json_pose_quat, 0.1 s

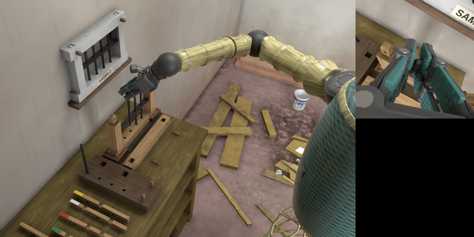R 828 -317 330, 71 -2 -70, -4 -100 0, 9. Base. Camera 489 704 1214, 9 -72 -69, -99 -17 4
{"arm": {"position": [0.828, -0.317, 0.330], "rotation": [0.005, 0.923, -0.017, 0.385], "gripper": 0.009}, "base": [0.000, 0.000, 0.000]}

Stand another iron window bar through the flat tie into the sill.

{"arm": {"position": [0.836, -0.350, 0.330], "rotation": [0.019, 0.923, -0.044, 0.381], "gripper": 0.000}}
